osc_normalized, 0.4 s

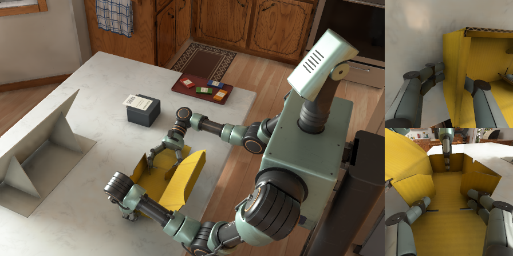R 526 -91 959, -3 94 -34, 100 3 0, 72, tips 0 -45 146, 12 44 146, -12 45 147. L 518 110 946, 0 -37 -93, 1 -93 37, 5, tips 0 8 144, 12 -14 146, -12 -14 145. Base. Camera 58 787 2073, 27 -69 -67, -91 -41 4

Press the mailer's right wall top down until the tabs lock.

[-0.008, 0.175, 0.002, 0.000, 0.000, 0.000, -0.17, 0.000, 0.000, 0.000, 0.000, 0.000, 0.000, 0.000, 0.000, 0.000, 0.000, 0.000, 0.000, 0.000, 0.000, 0.000, 1.00, 0.000, 0.000, 0.000, 0.000, 0.000, 0.000, 0.000, 0.000, 0.000, 0.000, 0.000, 0.000]
